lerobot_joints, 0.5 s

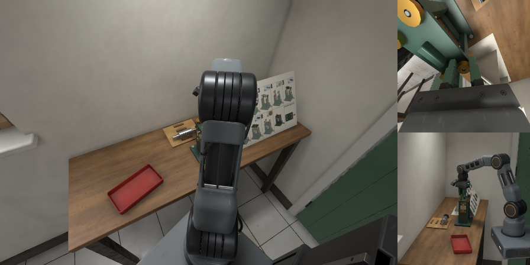R joints 52 20 94 0 66 -99, 343 -367 968, 0 0 -100, 73 -68 0, 23. Torso joints 414. Base. Head -45 46. Camera -3 109 1443, 49 -49 -72, -71 -70 0
{"j1.pos": 52.3, "j2.pos": 20.0, "j3.pos": 94.0, "j4.pos": -0.2, "j5.pos": 65.9, "j6.pos": -99.4, "grip.pos": 25, "t1.pos": 413.7, "forward.pos": 0.0, "left.pos": 0.0, "turn_left.pos": 0.0, "pan.pos": -45.2, "tilt.pos": 45.9}

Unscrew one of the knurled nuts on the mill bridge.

{"j1.pos": 52.2, "j2.pos": 20.0, "j3.pos": 94.0, "j4.pos": -0.1, "j5.pos": 65.8, "j6.pos": -134.4, "grip.pos": 35, "t1.pos": 413.7, "forward.pos": 0.1, "left.pos": 0.0, "turn_left.pos": 0.0, "pan.pos": -45.2, "tilt.pos": 45.9}
